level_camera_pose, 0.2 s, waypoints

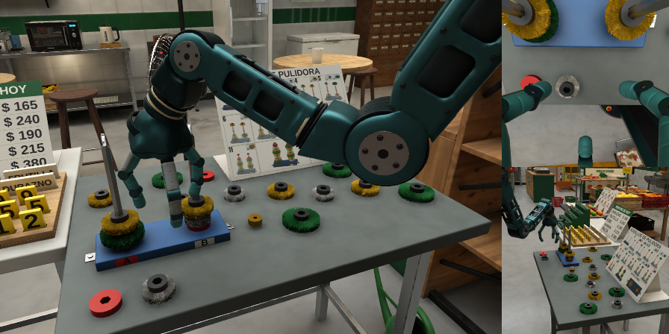R -139 299 506, 1 100 0, 99 -1 -15, 87, tips 0 -52 152, 45 26 153, -45 26 153. Base. Camera 452, -1 42 91, 100 2 0
R465575377501600500599499485087t500500500i500500500m500500500 B500500500

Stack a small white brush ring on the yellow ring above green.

R462587371500600500599500489088i501500500
